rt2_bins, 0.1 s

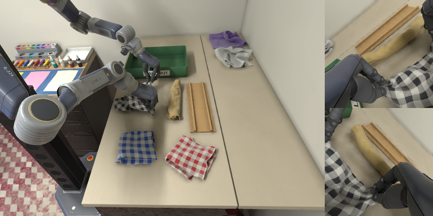R 478 0 48, -3 4 -100, 97 26 -1, 0, tips 14 40 125, 25 48 125, 5 51 126, -10 43 56, -22 42 51. L 479 173 57, -4 -13 -99, -98 18 2, 1, tips 13 -35 126, 23 -50 125, 5 -52 126, -10 -43 56, -22 -42 51. Base. Camera 602 -631 641, -8 71 -70, 100 4 -7

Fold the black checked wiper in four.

0 128 127 130 129 128 126 255 128 128 128 128 128 128 128 128 128 128 128 128 128 128 128 128 128 128 128 128 128 255 128 128 128 128 128 128 128 128 128 128 128 128 128 128 128 128 128 128
